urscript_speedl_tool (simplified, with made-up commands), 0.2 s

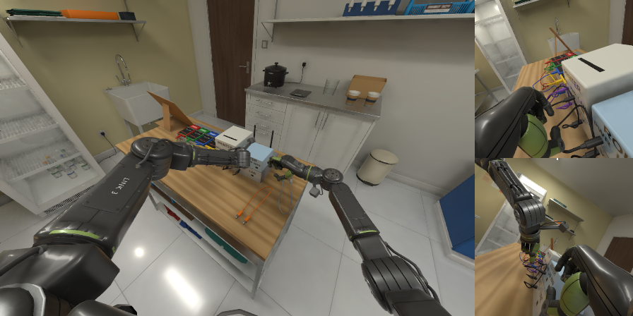R 144 472 490, -64 69 34, -51 -71 48, 17, tips 17 24 106, 17 70 108, 6 43 75, -10 41 66, -21 40 59. L -54 516 598, 5 89 44, 83 22 -52, 10, tips 17 -29 106, 18 -64 108, 6 -43 74, -10 -40 66, -21 -39 60. Base. Head 16 39. Camera 628, 0 63 77, 100 0 0

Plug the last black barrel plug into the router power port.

right: speedl(in_tool([0.000, 0.000, 0.000, 0.00, 0.00, 0.00]), a=5)
right: rq_move(209)
right: set_thumb([0.000, 0.000, 0.000])
right: set_index([0.000, 0.000, 0.000])
right: set_middle([0.000, 0.000, 0.000])
right: set_ring([0.000, 0.000, 0.000])
right: set_little([0.000, 0.000, 0.000])
left: speedl(in_tool([-0.021, -0.031, 0.093, 0.23, 0.02, 0.26]), a=5)
left: rq_move(229)
left: set_thumb([0.000, 0.000, 0.000])
left: set_index([0.000, 0.000, 0.000])
left: set_middle([0.000, 0.000, 0.000])
left: set_ring([0.000, 0.000, 0.000])
left: set_little([0.000, 0.000, 0.000])
set_base([0.000, 0.000, 0.00])
set_head([0.00, 0.00])
